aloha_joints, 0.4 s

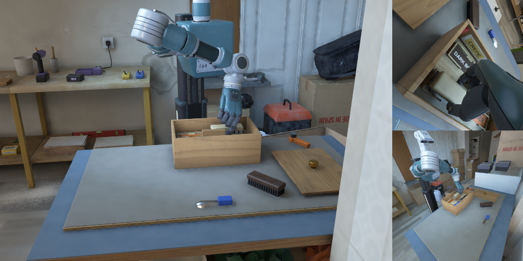R joints 108 25 -118 124 -103 84 -74, 407 -54 95, -32 -18 -93, 93 -25 -27, 21, tips 15 21 124, 15 69 125, 7 45 62, -10 43 56, -22 42 51. Torso joints 713. Base. Camera 1492 -586 557, -87 33 -36, 36 93 -2
[1.893, 0.445, -2.057, 2.158, -1.805, 1.469, -1.291, 0.22, 0.015, 0.021, 0.124, 0.015, 0.069, 0.125, 0.007, 0.045, 0.062, -0.010, 0.043, 0.056, -0.022, 0.042, 0.051, 0.713, 0.000, 0.000, 0.000]

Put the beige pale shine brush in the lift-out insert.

[1.889, 0.442, -2.057, 2.155, -1.807, 1.468, -1.289, 0.08, 0.015, 0.020, 0.124, 0.015, 0.071, 0.125, 0.007, 0.045, 0.062, -0.010, 0.043, 0.056, -0.021, 0.041, 0.051, 0.713, 0.000, 0.000, 0.000]
